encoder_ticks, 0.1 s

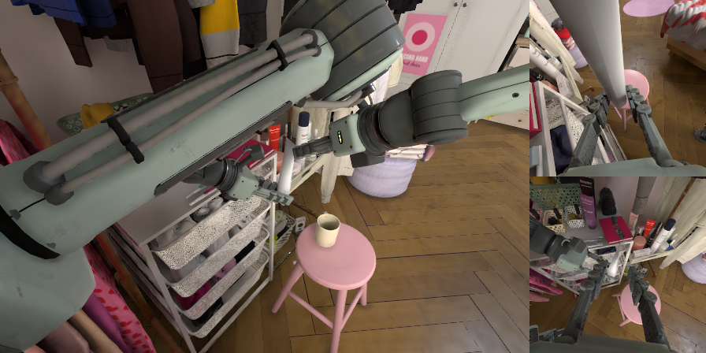R joints 124 15 -127 110 -125 18 -99, 566 141 887, 44 64 -63, 77 -63 -9, 40. L joints 105 -23 137 113 134 85 -141, 590 209 727, 61 -51 -60, -63 -78 3, 31. Torso joints 280. Head 26 38. Camera 146 38 1153, 71 35 -62, 44 -90 0
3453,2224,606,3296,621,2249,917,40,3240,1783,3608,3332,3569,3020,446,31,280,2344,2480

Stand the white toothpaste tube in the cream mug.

3443,2215,608,3283,618,2250,917,34,3240,1783,3608,3332,3569,3021,447,28,280,2344,2479
